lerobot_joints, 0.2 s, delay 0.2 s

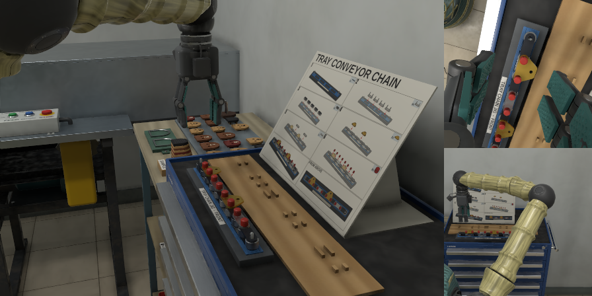R joints 130 26 69 101 -56 -84 -31, 674 1 1121, 0 0 -100, 99 12 0, 60. Torso joints 538. Camera 568 -935 1400, 15 92 -35, 99 -17 -1
{"j1.pos": 130.0, "j2.pos": 26.4, "j3.pos": 69.1, "j4.pos": 100.6, "j5.pos": -55.6, "j6.pos": -83.6, "j7.pos": -31.5, "grip.pos": 54, "t1.pos": 538.2}

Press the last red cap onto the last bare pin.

{"j1.pos": 132.9, "j2.pos": 27.5, "j3.pos": 70.5, "j4.pos": 102.4, "j5.pos": -53.2, "j6.pos": -85.6, "j7.pos": -30.3, "grip.pos": 54, "t1.pos": 537.3}
